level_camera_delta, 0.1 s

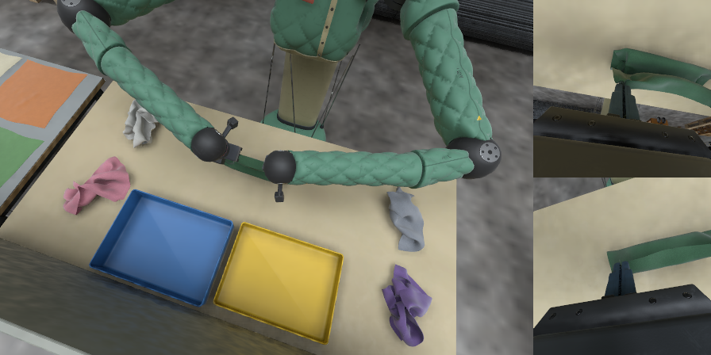R -99 739 413, 14 90 41, 94 0 -33, 2. L 84 738 351, 14 90 41, -95 0 32, 2. Base. Camera 847, 3 92 40, 100 -4 0

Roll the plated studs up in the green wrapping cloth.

R494514481504500499499 L493514481504500499498 B500500500
